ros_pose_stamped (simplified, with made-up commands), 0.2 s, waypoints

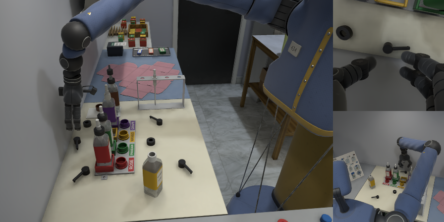R 984 -206 115, 14 -4 -99, 7 100 -3, 42, tips 0 -33 176, 15 31 178, -15 32 178. Base. Camera 848 684 710, -22 -80 -55, -96 26 0
pose: {position: {x: 0.9836, y: -0.2061, z: 0.1147}, orientation: {x: 0.036, y: 0.997, z: -0.018, w: 0.071}}
gripper: {position: 0.0418}
thumb: {thumb_x: 0.0000, thumb_y: -0.0329, thumb_z: 0.1763}
index: {index_x: 0.0152, index_y: 0.0312, index_z: 0.1778}
middle: {middle_x: -0.0152, middle_y: 0.0317, middle_z: 0.1778}
base: {forward: 0.0000, left: 0.0000, turn_left: 0.000}

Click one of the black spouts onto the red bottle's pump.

pose: {position: {x: 0.9901, y: -0.2157, z: 0.0798}, orientation: {x: -0.021, y: 0.996, z: -0.020, w: 0.083}}
gripper: {position: 0.0417}
thumb: {thumb_x: 0.0000, thumb_y: -0.0330, thumb_z: 0.1762}
index: {index_x: 0.0152, index_y: 0.0316, index_z: 0.1779}
middle: {middle_x: -0.0152, middle_y: 0.0313, middle_z: 0.1777}
